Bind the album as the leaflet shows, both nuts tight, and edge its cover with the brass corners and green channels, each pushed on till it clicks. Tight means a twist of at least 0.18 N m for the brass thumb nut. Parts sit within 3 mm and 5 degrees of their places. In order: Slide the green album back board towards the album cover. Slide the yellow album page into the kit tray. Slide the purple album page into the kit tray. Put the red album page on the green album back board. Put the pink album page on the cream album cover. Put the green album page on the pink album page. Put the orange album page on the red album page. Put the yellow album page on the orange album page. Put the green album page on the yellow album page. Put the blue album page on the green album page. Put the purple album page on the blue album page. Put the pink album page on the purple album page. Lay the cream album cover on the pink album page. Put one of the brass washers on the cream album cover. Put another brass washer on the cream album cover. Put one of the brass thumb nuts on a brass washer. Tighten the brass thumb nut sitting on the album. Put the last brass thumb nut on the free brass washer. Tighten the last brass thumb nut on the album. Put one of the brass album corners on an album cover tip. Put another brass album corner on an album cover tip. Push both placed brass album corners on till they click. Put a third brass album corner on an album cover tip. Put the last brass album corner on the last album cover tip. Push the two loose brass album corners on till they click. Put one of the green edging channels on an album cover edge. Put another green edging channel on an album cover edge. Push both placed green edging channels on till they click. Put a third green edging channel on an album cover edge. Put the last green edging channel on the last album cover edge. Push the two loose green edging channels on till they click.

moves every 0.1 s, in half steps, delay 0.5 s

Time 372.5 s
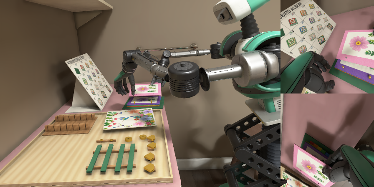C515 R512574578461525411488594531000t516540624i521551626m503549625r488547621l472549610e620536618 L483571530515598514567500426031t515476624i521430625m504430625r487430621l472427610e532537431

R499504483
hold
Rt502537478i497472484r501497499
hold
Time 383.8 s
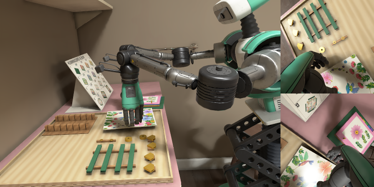C515 R481572511498577436503564577070t515504624i521589626m504590626r487590622l473590609e553536566 L484574463492577564491436576069t515496624i521411625m504411625r487410621l472409608e546535393

R503536484 L498530506
R500516481 L499524504
R502506480 L501518503
R503504478 L502516501
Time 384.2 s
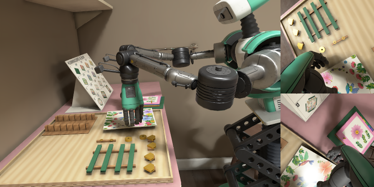C515 R481574510498576436503564576070t515504624i521589626m504590626r487590622l473590609e553537565 L483575463493577564491436576069t515496624i521411625m504411626r487410621l472409608e546535394

R503504478 L502516501
R500504479m500499500 L499516502
R500500487m500499499 L499510502
hold
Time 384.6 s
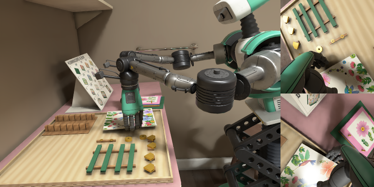C515 R481579507498576436503564576070t515504624i521589626m504590626r487590622l473590609e553540564 L483580464493577564491436576069t515496624i521411625m504411625r487410621l472409608e546537394

Li500499500
Li500498500
hold
hold
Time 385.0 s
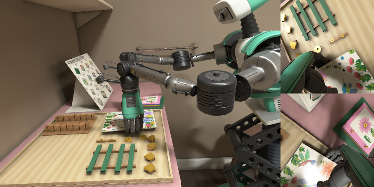C515 R481580502498577436503564577070t515504624i521589626m504590625r487590622l473590609e552540560 L483584464493577564491436576069t515496624i521412625m504411626r487410621l472409608e546539394

Rm500500501
R502500501 Li499497500
R503502503500502500500
R503506505500504500500 L499500502
R501510503
R501512498 L499502502
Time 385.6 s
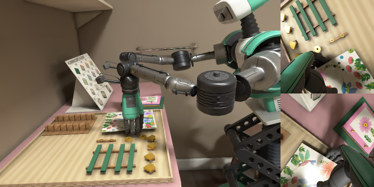C515 R481579503498577436503564576070t515504624i521589626m504590625r487590622l473590609e552540560 L483583464493577564491436576069t515496624i521412625m504411626r487410621l472409608e546539394

R500512492 Li500497500
R500510487m500504500 L497502501500502500500
R500506487
R501504490m500504499
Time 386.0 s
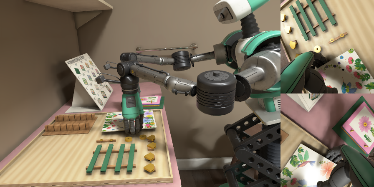C515 R481580503497577436504564576069t515504624i521589626m504588626r487590622l473590609e552541561 L483583464493577564491436576070t515496624i521411626m504411626r487410621l472409608e546539394

hold
R499502497r500499500 Li501496499
Rm499502500
hold
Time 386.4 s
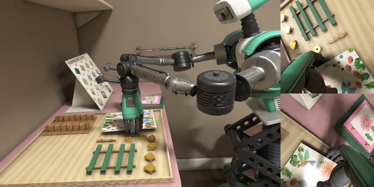C515 R482582501497577436504564577069t515504624i521589626m504588626r487590622l473590609e552541560 L483583464493577564492436577069t515496624i520411626m504411626r487410621l472409608e545539395

R500494500 L497494501i501497500
R500478500 L497478501i502497500
R502460507e497478510 L501460509i501498500
R507444517m500499500e499462523 L507444519502502501500i500502500e491476510
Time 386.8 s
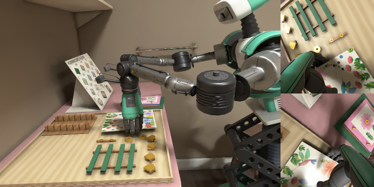C515 R482582501497577436504564577070t515504624i521589626m504590625r487591622l473590609e552541559 L483583464493577563492436577070t515496624i520411625m504411626r487410621l472408608e545539395

R518452543500504500500e508468549 L513452544500504500500e483478522
R529474574500506500500i500499500m501498500e522490576 L521472574500504500500e475488538
R535496595500506500500 L526496596500506500500i499503501e471500552
R535500601498504499500 L525500602500506500500
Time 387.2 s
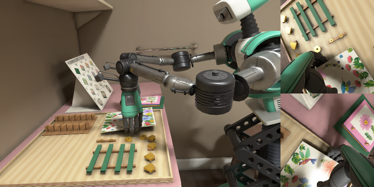C515 R481578501497577436504564577071t515504624i521590626m503591625r487590622l473590609e552539560 L482579465493577564492436576071t515496624i522408625m504411626r487410621l472408608e545537395

R538500600499504497500i500498500 L525498600500506500500
R538500598501506498500 L528498599500506500500
R538498598500506500500 L528498599502506501500i500502500
R538500600500506500500 L528500599502506501500e480494571
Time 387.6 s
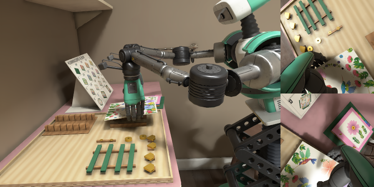C515 R487571515494577436506564576070t515504624i521590625m504590625r487590622l473590609e556536575 L487573479495577564494436576071t515496624i521409625m504411626r487410621l472408608e540535402

R536500599501506498500i499498500 L527500601500506500500
R536500597501506498500e560494557 L527498601500508500500
R536500597501506498500 L526498598
R538498598500506500500i500499500 L526498598502506501500
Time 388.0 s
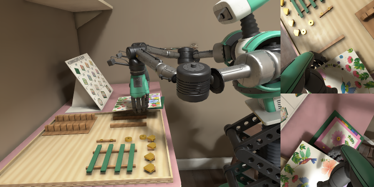C515 R494571536491576436510565576070t515504624i521590625m504589625r487590622l473590609e567538591 L493573500498577564498436577070t515496624i521410626m504411626r487410621l472408608e535535417

R532506584500504500500 L522508584502506501500
R522522557 L516522557500504500500
R510526528501502498500 L508526528i500501499
R503514509 L503514509
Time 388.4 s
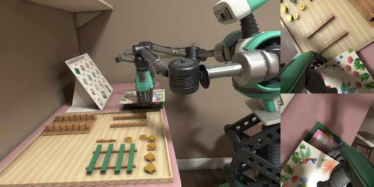C515 R501571555489576437513564575070t515504624i520589625m504589625r487590622l473590609e577538601 L498573519501577564501436577070t515496624i521411626m504411626r487410621l472408608e532534430

Ri501500500
Li501499500
hold
hold
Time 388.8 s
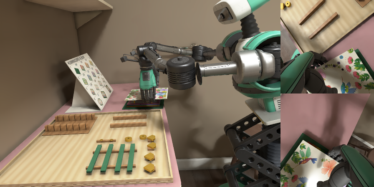C515 R507575571487576437515565575070t515504624i521589625m504589625r487590622l473590609e589539609 L503577535504577564503436577069t515496624i521412625m504411626r487410621l472408608e533535446

hold
R489502507501500503500 L489502507501500503500i500500501
R481506515i499500500 L479506514
R475508519501498504500 L475508519501500503500
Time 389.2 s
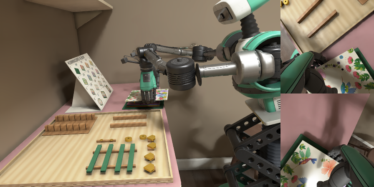C515 R507575571487577437516564575070t515504624i521589625m504589625r487590622l473590609e589539609 L503577536503577564504436577070t515496624i521411625m504411626r487410621l472408608e533535446

R476506517 L478508518503498505500i499501500
R486502510501500503500 L486504510
hold
hold
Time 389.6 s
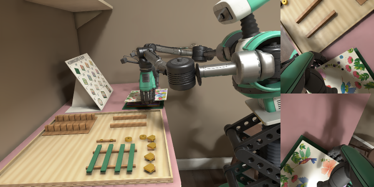C515 R505576573486577437515564575070t515504624i521589625m504589625r487590622l473590609e588539609 L500578537503576565504435576070t515496624i522410626m504411626r487410621l472408608e533535448

hold
hold
R500504500501500503500 L502504501499500502500
R499506502501498503500 L504506501e499496497
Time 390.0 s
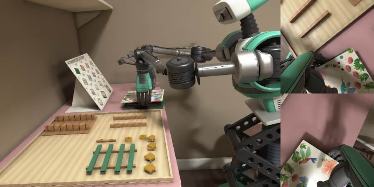C515 R502577575485577438513564576070t515504624i521590625m504589625r487590622l473590609e587539608 L497579540501576565505435576070t515496624i521410626m504411626r487410621l472408608e534535451

R499506502499498502500i501499500 L502504501499498502500i500501499
L500502500
R503502499
Ri500499501 L501502498
